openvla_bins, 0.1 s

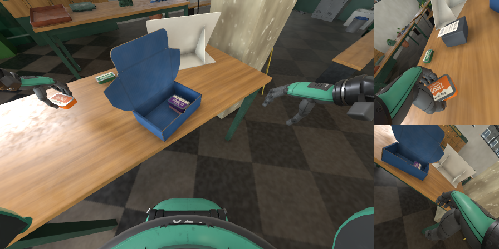R 303 -43 415, -8 49 87, -57 -74 36, 76, tips 15 1 124, 21 92 125, 4 93 126, -13 92 121, -27 94 107. L -547 -107 546, 0 58 82, -28 78 -56, 54, tips 16 -12 124, 21 -81 126, 4 -82 125, -13 -83 122, -28 -89 109. Base. Head 0 46. Camera 1264, 0 -58 -81

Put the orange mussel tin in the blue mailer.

128 128 128 128 128 128 203 128 128 128 128 128 128 128 128 128 128 128 128 128 128 128 128 128 128 128 128 128 105 128 128 128 128 128 128 128 128 128 128 128 128 128 128 128 119 117 132 128 128
